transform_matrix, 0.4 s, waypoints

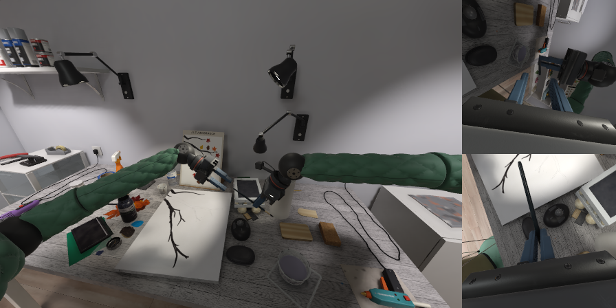R 617 -204 1008, 25 43 -87, 86 -50 0, 7. L 678 -94 1069, -43 -75 -50, -25 -43 87, 40. Base. Head -10 24. Camera 154 -19 1436, 90 -16 -41, -18 -98 0
right matrix: 0.433 0.865 0.254 0.617 0.751 -0.502 0.429 -0.204 0.499 0.005 -0.867 1.008; gripper: 0.007
left matrix: 0.867 -0.251 -0.431 0.678 -0.498 -0.433 -0.751 -0.094 0.002 0.866 -0.500 1.069; gripper: 0.040
base: 0.000 0.000 0.000
head: -0.179 0.414

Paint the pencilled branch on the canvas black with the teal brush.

right matrix: 0.433 0.865 0.254 0.618 0.751 -0.502 0.429 -0.204 0.499 0.005 -0.867 1.008; gripper: 0.000
left matrix: 0.867 -0.250 -0.431 0.659 -0.498 -0.433 -0.751 -0.128 0.002 0.866 -0.500 1.046
